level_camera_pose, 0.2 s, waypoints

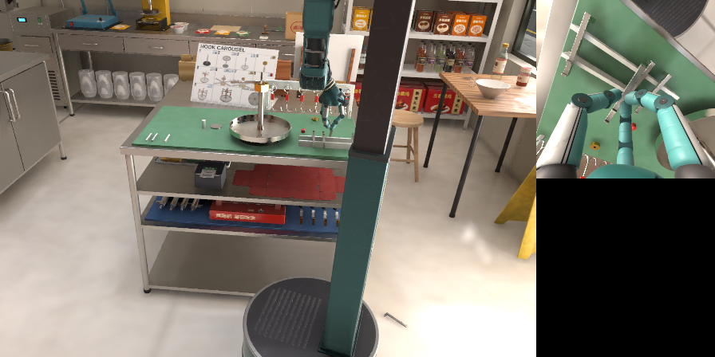R 271 662 1635, 2 100 -3, -100 2 1, 3, tips 0 -15 152, 6 4 148, -6 4 148. Base. Camera 1558, 2 49 87, 100 -4 0
R568666659502600497400502501003t500500500i500500500m500500500 B500500500

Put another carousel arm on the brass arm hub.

R556658665505600492401505490000t500516491i488493492m512493492
